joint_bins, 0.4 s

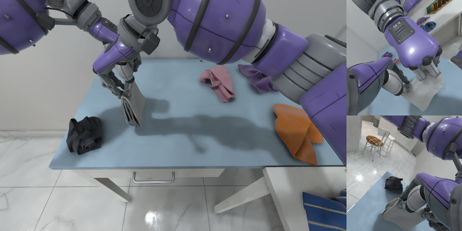R joints 111 13 -72 93 90 -71 -12, 456 134 1002, 0 0 -100, 1 100 0, 2, tips 15 33 125, 21 50 125, 8 51 126, -12 48 122. L joints 114 44 -74 83 113 -79 -52, 543 133 1002, 1 0 -100, 1 100 0, 1, tips 16 -36 125, 22 -52 126, 1 -51 125, -13 -47 122. Torso joints 391. Base. Head 0 52. Camera 175 0 1263, 62 0 -78, 0 -100 0

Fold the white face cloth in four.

129 111 121 138 114 133 156 0 128 128 128 128 128 128 128 128 128 128 128 128 120 161 135 161 132 128 128 0 128 128 128 128 128 128 128 128 128 128 128 128 127 128 128 128 128 128
